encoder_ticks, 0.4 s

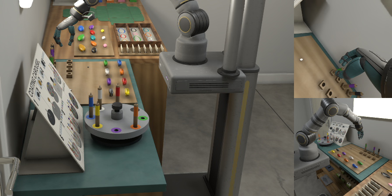R joints 55 39 57 97 -40 27 5, 581 -54 178, 1 0 -100, 98 18 1, 24, tips 12 21 104, 20 57 105, 6 58 105. Torso joints 582. Base. Camera 529 1759 785, -15 -89 -43, -99 14 5
2670,2496,2695,3147,1595,2351,2104,24,12,21,104,20,57,105,6,58,105,582,0,0,2048

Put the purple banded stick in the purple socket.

2587,2611,2561,2885,1586,2433,2149,24,12,21,104,20,58,105,6,58,105,582,0,0,2048
